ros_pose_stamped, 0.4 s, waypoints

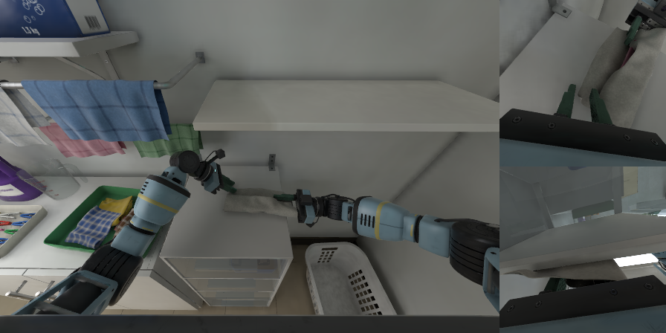R 497 -96 895, 9 100 0, -100 9 -1, 47. L 569 69 903, 17 -63 -76, -97 -25 0, 26. Base. Head 0 43. Camera 151 0 1398, 73 0 -68, 0 -100 0
right_pose: {position: {x: 0.4966, y: -0.0960, z: 0.8953}, orientation: {x: -0.482, y: 0.519, z: 0.475, w: 0.522}}
right_gripper: {position: 0.0469}
left_pose: {position: {x: 0.5694, y: 0.0691, z: 0.9030}, orientation: {x: 0.742, y: -0.574, z: 0.275, w: 0.210}}
left_gripper: {position: 0.0263}
base: {forward: 0.0000, left: 0.0000, turn_left: 0.000}
head: {pan: 0.001, tilt: 0.749}

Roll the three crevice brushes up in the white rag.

right_pose: {position: {x: 0.4967, y: -0.0962, z: 0.8953}, orientation: {x: -0.481, y: 0.519, z: 0.475, w: 0.523}}
left_pose: {position: {x: 0.5694, y: 0.0685, z: 0.8978}, orientation: {x: 0.743, y: -0.573, z: 0.276, w: 0.209}}
base: {forward: 0.0001, left: 0.0000, turn_left: 0.000}
head: {pan: -0.002, tilt: 0.748}
